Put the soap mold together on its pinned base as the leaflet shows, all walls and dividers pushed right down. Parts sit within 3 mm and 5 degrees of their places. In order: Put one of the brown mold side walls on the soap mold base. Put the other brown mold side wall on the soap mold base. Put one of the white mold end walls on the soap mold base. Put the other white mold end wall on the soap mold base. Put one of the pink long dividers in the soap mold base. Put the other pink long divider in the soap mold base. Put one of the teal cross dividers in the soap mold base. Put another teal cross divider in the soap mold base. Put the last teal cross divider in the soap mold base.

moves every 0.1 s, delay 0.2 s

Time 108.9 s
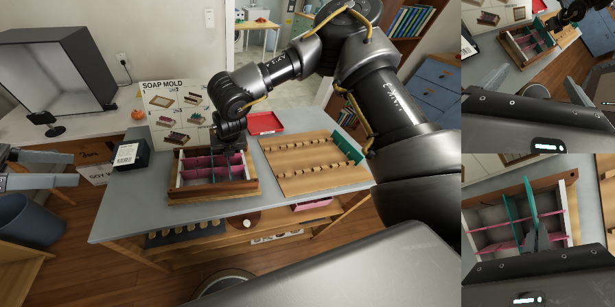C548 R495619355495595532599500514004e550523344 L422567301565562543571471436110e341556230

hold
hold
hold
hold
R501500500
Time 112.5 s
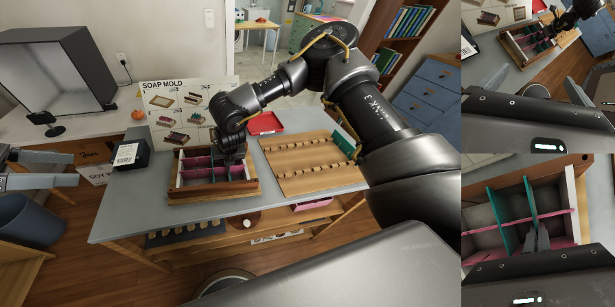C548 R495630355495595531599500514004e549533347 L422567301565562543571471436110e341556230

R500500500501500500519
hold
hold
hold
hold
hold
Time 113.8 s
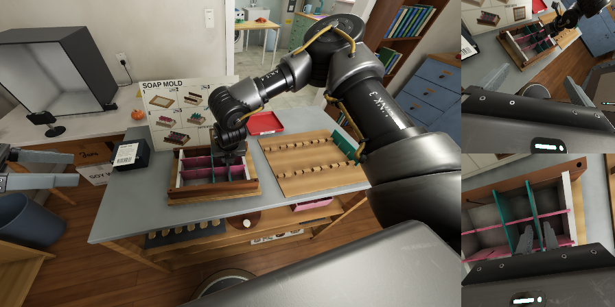C548 R496625355495595532599500514023e549529346 L422567301565562543571471436110e341556230

R534480508
R548489511500499500500e551492496
R560496513e563498494
R567497515500499500500e571502489
R569498515501499500500
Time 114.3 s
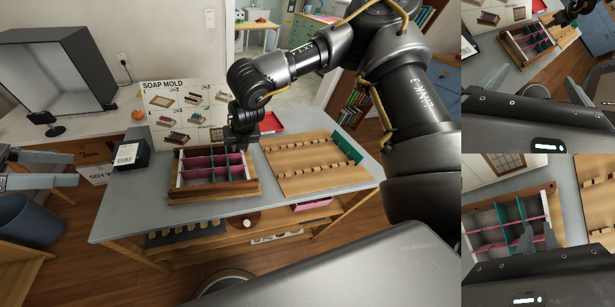C548 R508612358495594532599500515023e566520343 L422568301565562543571471436110e342556230

R569497515501499500500
R569498514
R568497515500499500500
R568498515501498500500e562516464
R568500515
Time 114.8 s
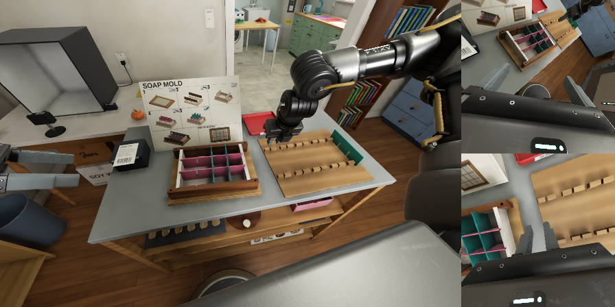C548 R542611365494594533599500516023e602525335 L422568301565562543571471436110e341556230

R568500515
R568501515501499499500
R569502515
R569503515501499500500
R568502516501499500500e524516470
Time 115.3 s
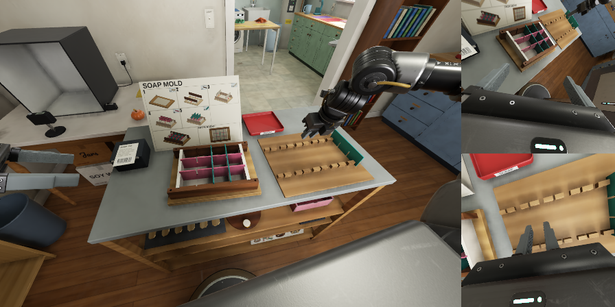C548 R577610373493594534598500519023e630535316 L422567301565562543571471436110e341556230

R567503515
R565503515501499499500
R560505514501499499500
R550508512
R536512509
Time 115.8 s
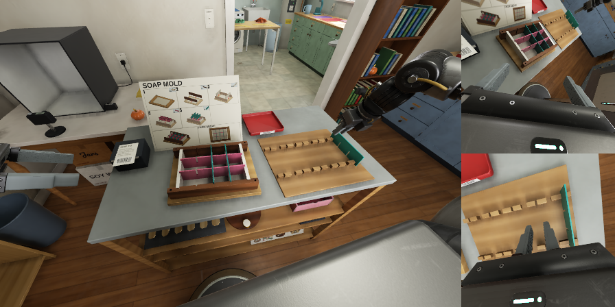C548 R611612381492593535598501521023e642544302 L422567301565562543571471436110e341556230

R521515505
R509514503
R502510501
R500506500
R499504500
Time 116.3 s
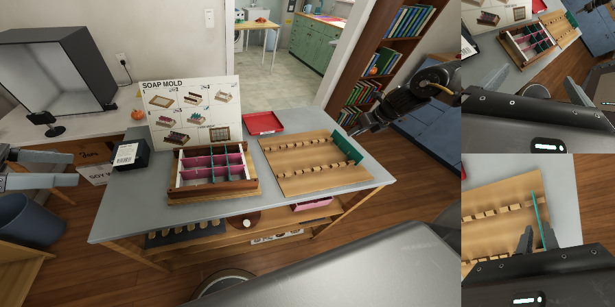C548 R628618385492593535598500521023e643547301 L422567301565563543571471436110e341555230

hold
R500501500500499500500
hold
hold
R500504500
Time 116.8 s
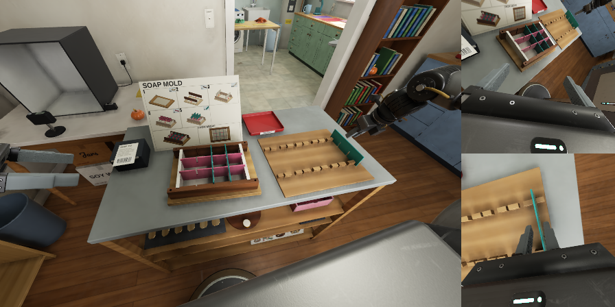C548 R628620385492593535598500522023e643548301 L422567301565563543571471436110e341556230

R500508500
R500515500
R500520501
R500524500
R499524500
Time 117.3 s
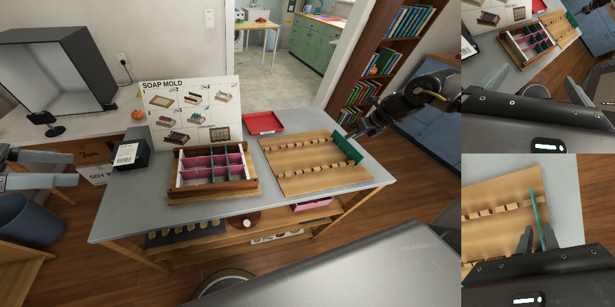C548 R628623385492593535598500522023e643549301 L422567301565562543571471436110e341556230

R499518500
R500511500
hold
R500501500
R500500500
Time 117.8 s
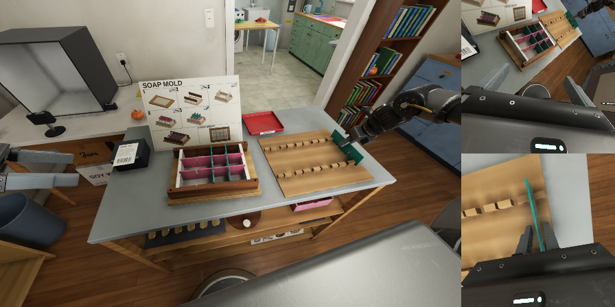C548 R627633385492593535598500522023e642551302 L422567301565563543571471436110e341556230

R500500500500500500478
hold
hold
hold
hold
hold
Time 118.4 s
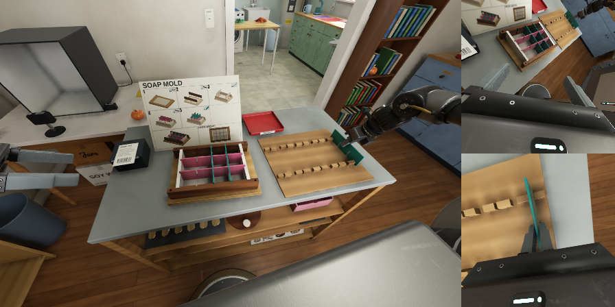C548 R627634385492593535598500522004e642551302 L422567301565563543571471436110e341556230

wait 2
R500495500
R500489500
R500478500
R500468500
R499460500
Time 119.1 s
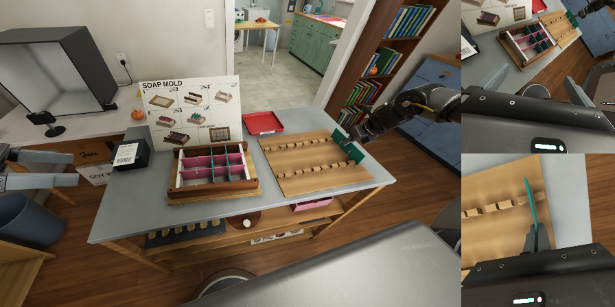C548 R628629385492593535598500522004e643550301 L422567301565563543571471436110e341555230

R498458499
R493462498
R485468497
R470478494
R456487491
